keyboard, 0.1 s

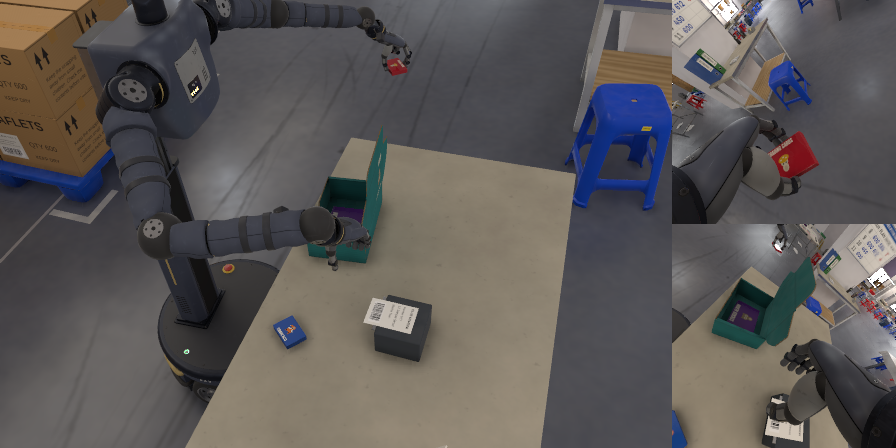R -55 1042 937, 1 100 0, 50 0 87, 59, tips 15 10 124, 21 84 126, 4 84 125, -12 85 121, -27 87 109. L 134 1167 1939, 1 100 0, -95 0 -30, 54, tips 15 -12 125, 24 -81 125, 6 -81 125, -10 -43 56, -22 -42 51. Base. Camera 1264, -5 71 70, 100 7 0

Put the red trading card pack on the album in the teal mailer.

R> a1 L> x14 B -7 0 0.7
